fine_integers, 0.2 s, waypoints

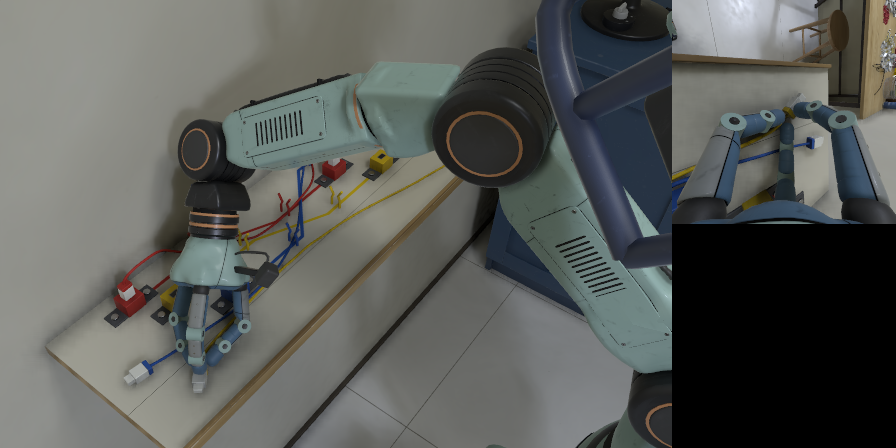R 466 235 14, -30 59 -75, 60 72 33, 13, tips 0 -8 143, 18 11 147, -11 11 145. Base. Camera 65 558 728, 39 -60 -70, -84 -55 0
46557,23471,1392,-7280,-24483,-7071,1321,0,-755,14279,1839,1052,14685,-1070,1062,14450,0,0,0

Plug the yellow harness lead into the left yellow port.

46578,23470,1333,-7285,-24484,-7064,3105,0,-2296,14659,1957,1170,14683,-2170,1262,14750,8,1,0
